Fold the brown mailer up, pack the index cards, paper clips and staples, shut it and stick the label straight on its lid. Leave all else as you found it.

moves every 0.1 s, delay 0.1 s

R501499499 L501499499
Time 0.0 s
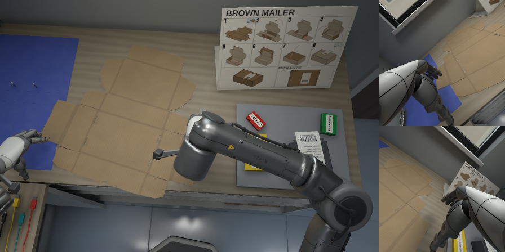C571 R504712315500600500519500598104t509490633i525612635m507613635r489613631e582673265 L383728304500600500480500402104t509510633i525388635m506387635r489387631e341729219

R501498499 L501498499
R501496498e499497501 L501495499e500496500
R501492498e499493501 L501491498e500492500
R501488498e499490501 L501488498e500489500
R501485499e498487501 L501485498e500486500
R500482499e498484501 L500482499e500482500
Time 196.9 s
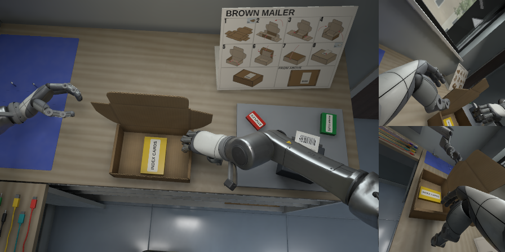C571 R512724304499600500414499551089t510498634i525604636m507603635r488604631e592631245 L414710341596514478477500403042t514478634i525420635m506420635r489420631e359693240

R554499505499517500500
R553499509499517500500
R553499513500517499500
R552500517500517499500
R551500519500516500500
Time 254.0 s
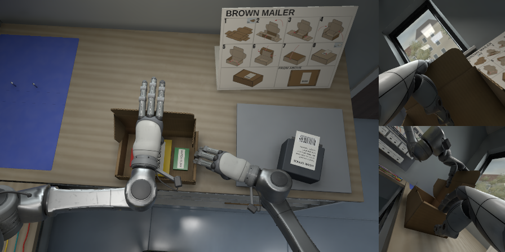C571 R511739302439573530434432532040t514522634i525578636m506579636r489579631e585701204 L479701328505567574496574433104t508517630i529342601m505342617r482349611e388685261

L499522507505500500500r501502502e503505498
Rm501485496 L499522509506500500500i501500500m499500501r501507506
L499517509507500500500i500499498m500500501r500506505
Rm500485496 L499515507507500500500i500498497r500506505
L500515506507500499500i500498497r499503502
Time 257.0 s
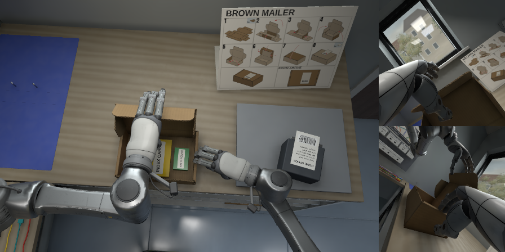C571 R511739302439573530434432532040t514522634i525579636m507579635r489579631e585701204 L480687320507581559491559420104t510500634i525371625m507386634r489382629e387678265

Ri500499499 L500481506489500501500t500502500e507482511
L500482507489500501500t500499500e507481511
Rm500486497 L501485510489500501500
Ri500499500 L502490513491501502500t500499500
Ri500500501 L502497514494502501500
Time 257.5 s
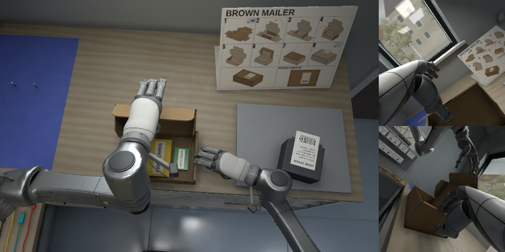C571 R511739302439573530434432532040t514522634i525578635m507579635r489579631e585701203 L480679322505590542489543410104t510503634i525371625m507386634r489382629e390670270

L502502514496502500500
L502505513497502500500
L502504513497502500500t498510497i500502501r500501500
Rm499485496 L502505513497502500500t498497500i500508504m500504501r500503501
L502505512498502500500t499508498i500503502m500502501
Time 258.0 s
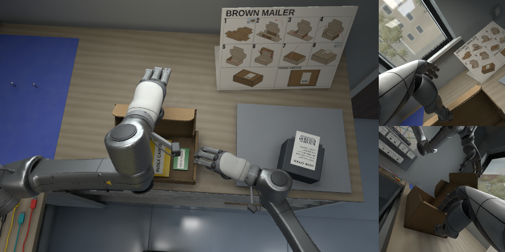C571 R512739302439573530434432532040t514522634i525578636m507579635r489579631e585701203 L482680330505595531485532406104t510504634i525371625m507386634r489382629e392667272

L502505512498502500500t500502501i500504503m500504501r500505502
Ri500501500 L501504511498502500500t499509498i500505504m500506500r500507501e502495502
L500503507i500509506m500509500r500510501e501496502
Li500511506m500511500r500511500
Lt499512494i500511504m500505500r500511500
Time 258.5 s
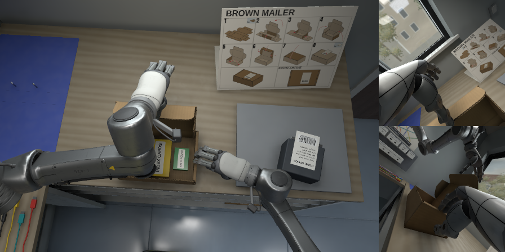C571 R511739302439573530434432532040t514522634i525579635m506579635r489579631e585701203 L484682336505596527482528406104t508514631i525380631m507394635r489392631e394664273

Lt498515493i500511502m500505500r499505500
Li500509501m500504500r499504500
Li500509500
Li500505500r500502500
Li500505500
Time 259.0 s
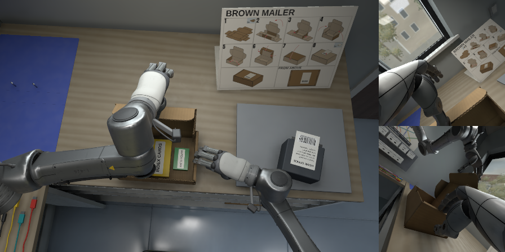C571 R511739302439573530434432532040t514522634i525579635m506579635r489579631e585701203 L483682336505596527482528406104t506529624i525398635m507403635r488403631e393665273

Lt500495502i500503500m500502500
Ri500499500 Lt499479508i500513500m500507499
Rm500486497 Lt500499500i500501500m499500500
Lt500502498i500499500m500498500
Lt500493500i500501500m500502500
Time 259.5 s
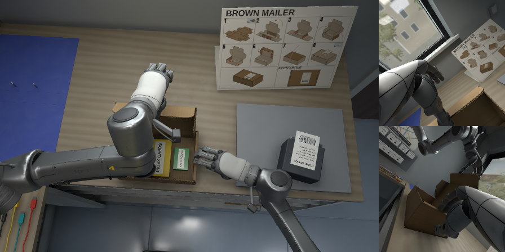C571 R511739302439573530434432532040t514522634i525579635m506579635r489579631e585701203 L483682336505596528482528406098t507521629i525407636m506406635r488403631e393665273

Lt500486503m500502500
Lt500502499i500498500m500498500
Lt499495502i500503500m500502500r500502500
Lt500477505i499511500m500505500r501500500
Lt501456504i499525497m500514498r500504500
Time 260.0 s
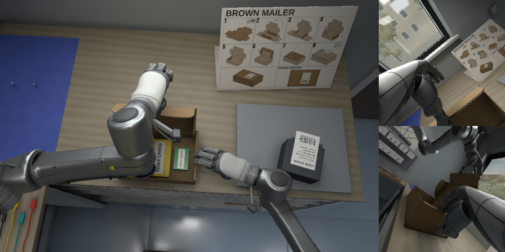C571 R511739302439573530434432532040t514522634i525579636m506579635r489579631e585701203 L483682336505596528482528406091t508515630i525409636m506407635r488404631e393665273

Lt501458500i499523496m500513498r500508500
Rm501486496 Lt500467497i499522494m500516497r500509500
Lt498514500i501475502m500486502r500496500
Lt496527500i502469504m500481503r500492500
Lt495531499m500482502
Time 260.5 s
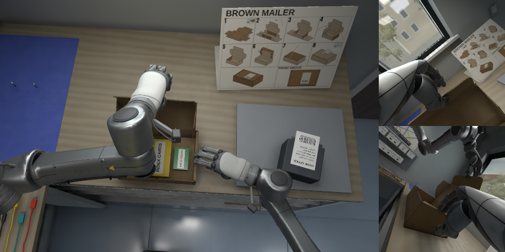C571 R512739302439573530434432532040t514522634i525579636m507579635r489579631e585701203 L483682336505596528482528406030t515473634i523432633m506422633r489411631e393665273

Rm499486497 Lt498512499
Ri500500499 Lt500499500i500498500
Lt501494501
L499500495t501494501
L498500487500499500500t501495500
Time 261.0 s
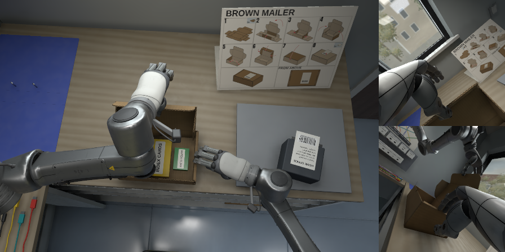C571 R511739302439573530434432532040t514522634i525579635m507579635r489579631e585701203 L483682336505596528482528406077t511497634i525404636m506404636r489404631e393665273

Ri500500501 L498500480501499500500t500498500
L497500477501499500500
L497496482501499500500
L498489491500499500500
L499486502
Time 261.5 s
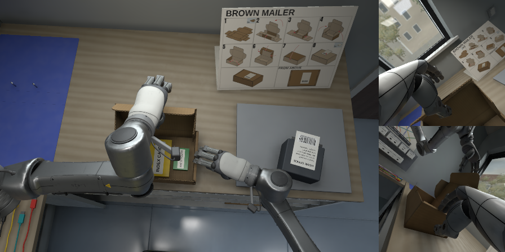C571 R512739302439573530434432532040t514522634i525579636m507579635r489579631e585701203 L483681326505595529484530406074t511494634i525404636m506404636r489404631e392668271

L500490512498500501500e504487506
L500495515e504489505
L500497509e502495502
Ri500499500 L499499502e501500500
hold
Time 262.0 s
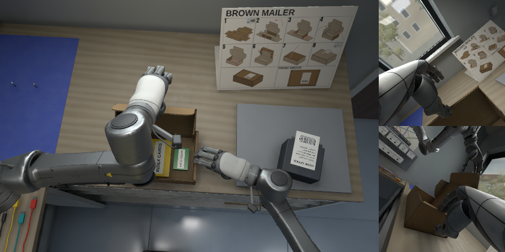C571 R512740302439573530434432532040t514522634i525579636m507579635r489579631e585701203 L483678331504596527484528405074t511494634i525404636m506404636r489404631e394664273

hold
L500499509499500500500
Rm499485497 L501500518497500500500
L501504517496500500500
L500510510496501500500
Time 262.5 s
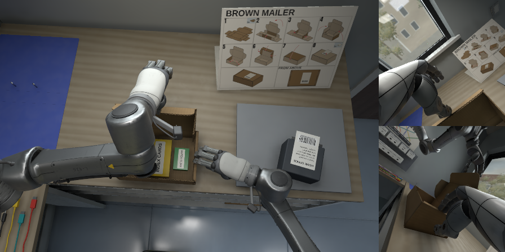C571 R511739302439573530434432532040t514522634i525578636m506579635r489579631e585701203 L483678336504597525484525405074t511494634i525404636m506404636r489404631e395662274

L499511499
Rm500485496 L498508490500501500500
L498506484502501500500e494506497
L498504483503500499500
L498504483504500499500
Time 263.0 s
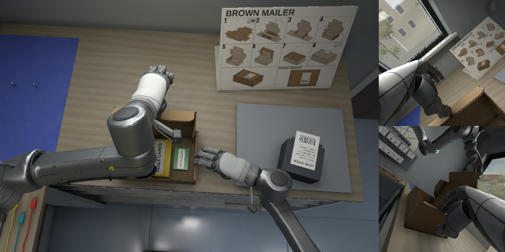C571 R511739302439573530434432532040t514522634i525578636m506579635r489579631e585701203 L483682333504597523482523404074t511494634i525404636m506404636r489404631e394664273

Ri500500499 L498505483503500500500
L498506483503500500500t500501500
Rm500486496 L498507484503500499500
L498508486
Ri500500501 L498510487
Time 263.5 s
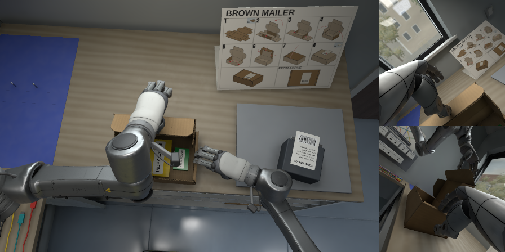C571 R511739302439573530434432532040t514522634i525579635m506579635r489579631e585701203 L483685324506595530483531406073t511493634i525404636m506404636r489404631e391670270

L499513489
Rm500486497 L499514493498500501500t500502500e498505497
L499516497496500501500e499503498
L498516500495500501500t500502499e500502499
L497517503492501501500
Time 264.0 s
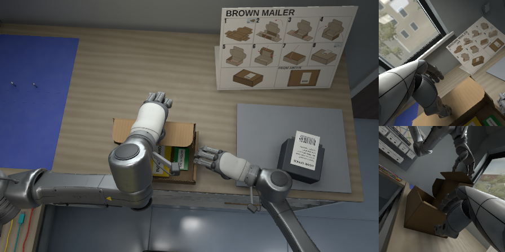C571 R511739302439573530434432532040t514522634i525579636m507579635r489579631e585700203 L482693320505596526482527405074t511494634i525404636m506404636r489404631e390674268

L496516506490501502500
L495515507488501502500
L495513507489501502500
L496508504493501501500
Lt500500501
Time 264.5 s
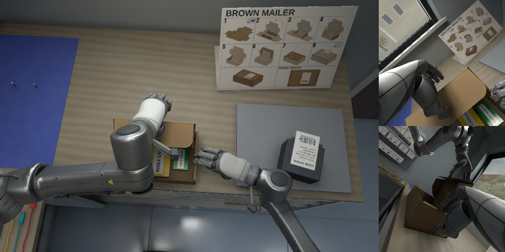C571 R512739302439573530434432532040t514522634i525579636m507579635r489579631e585701203 L481701322502600507480507402075t511495633i525404636m506404636r489404631e391673269

hold
hold
Li500508500m500508500r500508500
Li501516500m500513501r500514501
Li502512501m501511502
Ri500499499 Li501510501m501511501r500511501
